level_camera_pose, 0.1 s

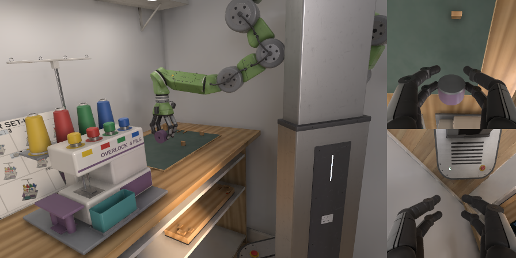R 462 549 1206, 0 100 0, -97 0 -22, 40, tips 18 -28 146, 18 28 147, -18 28 147, -18 -28 147. L -155 333 1104, -4 100 -4, 83 1 -55, 44, tips 18 30 147, 18 -29 147, -18 -33 147, -18 33 147. Base. Camera 1236, -2 27 96, 100 7 0
R615637552500600500403500478040t500500500i500500500m500500500r500500500 L461583526496600496583501445044t500500500i500500500m500500500r500500500 B500500500

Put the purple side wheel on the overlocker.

L458582511496600495584500445044i500499500m500514497r500486497
